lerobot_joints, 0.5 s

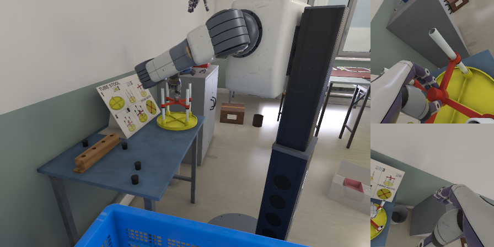R joints 120 55 -77 91 -94 98 -144, 543 -307 1373, 0 0 -100, 100 0 0, 96, tips 15 -12 123, 21 106 124, 4 106 125, -13 107 122, -28 104 102. L joints 65 1 -83 69 52 -52 19, 576 -164 900, 1 1 -100, -61 79 0, 19, tips 15 -28 124, 23 -62 125, 6 -63 124, -10 -43 56, -22 -42 51. Torso joints 761. Base. Camera -217 753 1273, 57 -71 -41, -78 -63 1
{"right_j1.pos": 120.4, "right_j2.pos": 54.8, "right_j3.pos": -76.7, "right_j4.pos": 91.3, "right_j5.pos": -93.7, "right_j6.pos": 97.9, "right_j7.pos": -144.2, "right_grip.pos": 100, "right_thumb_x.pos": 14.9, "right_thumb_y.pos": -12.0, "right_thumb_z.pos": 123.1, "right_index_x.pos": 21.1, "right_index_y.pos": 105.7, "right_index_z.pos": 124.2, "right_middle_x.pos": 4.0, "right_middle_y.pos": 106.3, "right_middle_z.pos": 125.3, "right_ring_x.pos": -12.5, "right_ring_y.pos": 106.7, "right_ring_z.pos": 121.6, "right_little_x.pos": -28.1, "right_little_y.pos": 104.4, "right_little_z.pos": 102.2, "left_j1.pos": 65.3, "left_j2.pos": 1.2, "left_j3.pos": -83.0, "left_j4.pos": 69.1, "left_j5.pos": 52.3, "left_j6.pos": -51.8, "left_j7.pos": 19.2, "left_grip.pos": 20, "left_thumb_x.pos": 14.6, "left_thumb_y.pos": -28.3, "left_thumb_z.pos": 123.7, "left_index_x.pos": 23.2, "left_index_y.pos": -62.0, "left_index_z.pos": 124.9, "left_middle_x.pos": 5.6, "left_middle_y.pos": -62.7, "left_middle_z.pos": 124.3, "left_ring_x.pos": -10.2, "left_ring_y.pos": -43.1, "left_ring_z.pos": 56.0, "left_little_x.pos": -22.0, "left_little_y.pos": -42.1, "left_little_z.pos": 51.1, "t1.pos": 760.9, "forward.pos": 0.0, "left.pos": 0.0, "turn_left.pos": 0.0}

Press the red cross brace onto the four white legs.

{"right_j1.pos": 120.4, "right_j2.pos": 54.8, "right_j3.pos": -76.7, "right_j4.pos": 91.4, "right_j5.pos": -93.7, "right_j6.pos": 97.9, "right_j7.pos": -144.1, "right_grip.pos": 100, "right_thumb_x.pos": 14.9, "right_thumb_y.pos": -12.0, "right_thumb_z.pos": 123.1, "right_index_x.pos": 21.1, "right_index_y.pos": 105.6, "right_index_z.pos": 124.3, "right_middle_x.pos": 3.9, "right_middle_y.pos": 106.3, "right_middle_z.pos": 125.3, "right_ring_x.pos": -12.6, "right_ring_y.pos": 106.7, "right_ring_z.pos": 121.6, "right_little_x.pos": -28.1, "right_little_y.pos": 104.3, "right_little_z.pos": 102.2, "left_j1.pos": 66.2, "left_j2.pos": 1.6, "left_j3.pos": -82.4, "left_j4.pos": 70.5, "left_j5.pos": 52.7, "left_j6.pos": -53.4, "left_j7.pos": 19.7, "left_grip.pos": 37, "left_thumb_x.pos": 14.7, "left_thumb_y.pos": -18.1, "left_thumb_z.pos": 123.5, "left_index_x.pos": 23.6, "left_index_y.pos": -74.3, "left_index_z.pos": 125.3, "left_middle_x.pos": 5.6, "left_middle_y.pos": -73.9, "left_middle_z.pos": 124.8, "left_ring_x.pos": -10.2, "left_ring_y.pos": -42.1, "left_ring_z.pos": 58.0, "left_little_x.pos": -22.0, "left_little_y.pos": -41.1, "left_little_z.pos": 52.1, "t1.pos": 761.1, "forward.pos": -0.2, "left.pos": -0.1, "turn_left.pos": 0.0}
